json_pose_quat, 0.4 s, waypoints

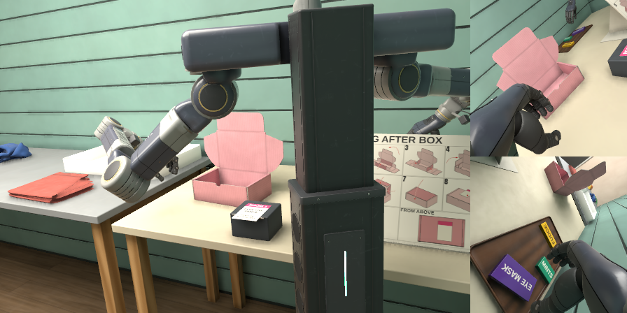R 503 -529 120, 30 -7 -95, 22 98 0, 80, tips 15 -1 124, 21 94 126, 4 94 125, -13 94 122, -27 96 107. L 435 380 156, 7 -24 -97, -50 83 -24, 35, tips 15 -22 124, 21 -72 125, 4 -72 125, -12 -72 121, -27 -74 109. Base. Camera -869 241 532, 97 -6 -25, -9 -99 -8
{"right": {"position": [0.503, -0.529, 0.120], "rotation": [0.155, 0.109, 0.982, -0.017], "gripper": 0.080, "thumb": [0.015, -0.001, 0.124], "index": [0.021, 0.094, 0.126], "middle": [0.004, 0.094, 0.125], "ring": [-0.013, 0.094, 0.122], "little": [-0.027, 0.096, 0.107]}, "left": {"position": [0.435, 0.380, 0.156], "rotation": [0.001, -0.264, 0.957, -0.124], "gripper": 0.035, "thumb": [0.015, -0.022, 0.124], "index": [0.021, -0.072, 0.125], "middle": [0.004, -0.072, 0.125], "ring": [-0.012, -0.072, 0.121], "little": [-0.027, -0.074, 0.109]}, "base": [0.000, 0.000, 0.000]}

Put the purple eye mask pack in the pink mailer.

{"right": {"position": [0.504, -0.527, 0.068], "rotation": [0.155, 0.112, 0.981, -0.018], "gripper": 0.072, "thumb": [0.015, 0.004, 0.125], "index": [0.021, 0.092, 0.126], "middle": [0.004, 0.092, 0.125], "ring": [-0.013, 0.091, 0.122], "little": [-0.027, 0.094, 0.108]}, "left": {"middle": [0.004, -0.071, 0.125], "ring": [-0.012, -0.072, 0.122]}}
